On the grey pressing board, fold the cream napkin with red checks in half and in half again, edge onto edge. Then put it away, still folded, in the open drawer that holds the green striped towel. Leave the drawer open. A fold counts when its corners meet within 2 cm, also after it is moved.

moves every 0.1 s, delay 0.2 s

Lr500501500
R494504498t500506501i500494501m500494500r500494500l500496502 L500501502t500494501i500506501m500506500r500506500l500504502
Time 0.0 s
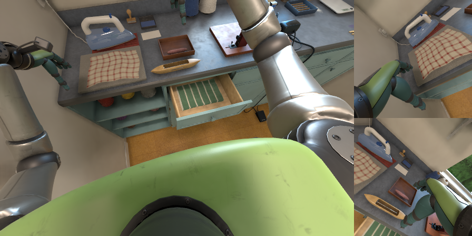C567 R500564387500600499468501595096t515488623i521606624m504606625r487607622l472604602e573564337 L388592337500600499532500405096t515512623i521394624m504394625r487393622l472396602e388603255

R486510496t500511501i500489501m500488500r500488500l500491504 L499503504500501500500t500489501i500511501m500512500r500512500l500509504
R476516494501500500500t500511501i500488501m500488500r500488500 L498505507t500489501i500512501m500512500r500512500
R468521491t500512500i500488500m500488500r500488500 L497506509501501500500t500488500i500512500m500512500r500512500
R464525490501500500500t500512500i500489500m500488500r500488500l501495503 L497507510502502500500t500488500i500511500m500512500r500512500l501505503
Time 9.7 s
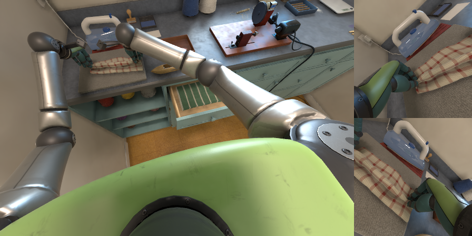C567 R441618388499600503469497595000t515537626i521550626m504549627r488548622l472549610e528582330 L384618379499600503522503403000t517457625i521443626m504450627r488453622l473451609e400598275

hold
hold
hold
hold
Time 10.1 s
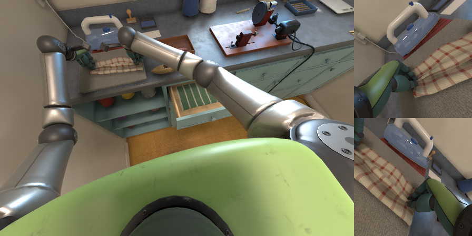C567 R441622389500600501469498595000t515537626i521550626m504549627r488548622l472549610e527582329 L383622380499600501522502403000t517457625i521443626m504450627r488453622l473451609e400598275

L502494493501500500500
L504487487502500500500
L505486482502500500500
L505488482502500500500
L503498491
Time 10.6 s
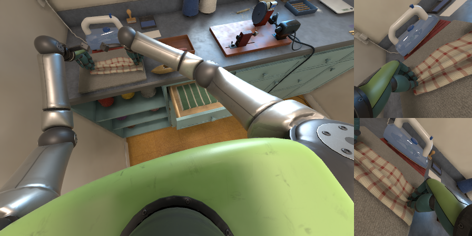C567 R441622389500600502469498595000t515537626i521550626m504549627r488548622l472549610e527582329 L384619377499600503522503403000t517457625i521443626m504450627r488453622l473451609e399600273

L501507501499500500500
L500513506497500500500
L499514506497500499500
L499510504
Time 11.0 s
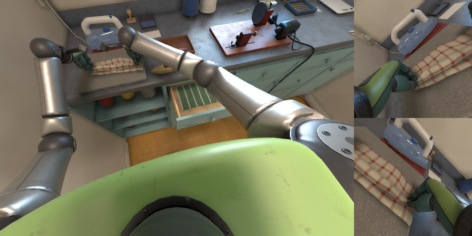C567 R441622389500600502469498595000t515537626i521550626m504549627r488548622l472549610e527582329 L386618373499600504522504403000t517457625i521443626m504450627r488453622l473451609e398602269

hold
L500500500
hold
hold
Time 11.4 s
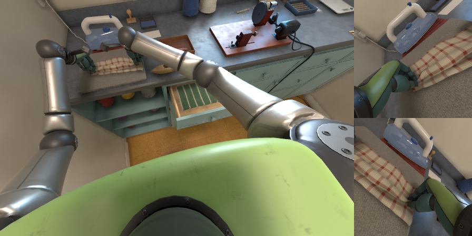C567 R441622389500600502469498595000t515537626i521550626m504549627r488548622l472549610e527582329 L385622374500600502522502403000t517457625i521443626m504450627r488453622l473451609e399602271

R500501503t501520493 L500502500
R499501507t501514495i499495498m500499497r500503500l500503500 L500503501t500490496i500505498m500503497r500496500l499496500
R498501509t500503498i500507501m499507499r500506499l499508500 L499502505t499502498i500499499m500494498r500490501l498490501
R497501510t500495498i500511500m500512499r500511500l500513500 L497500511t498511499i500495500m500487500r500487501l499487500
R496501513t500494499i500513501m500512500r500508500l500510500e491489501 L496500517t498513499i500495500m501488499r500491500
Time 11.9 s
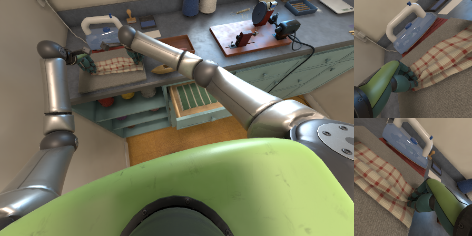C567 R441622392500600502469498595000t515537626i521550626m504550625r488550622l472552610e526581329 L385622375500600502522502403000t517457625i521443625m504449626r488450622l472448610e399602271

R496500517i500508498r500508500e490484503 L495500522i500494501m500491500r500493499
R496494517i500505499r500506500l501504500e490480504 L495500525t500505500m500497499r500496499l501495500
R496488514i500501499e491479504 L494498525i500496501l501497500
R498482508e498480506 L496490519t500499501i500499500m500501500r500498500
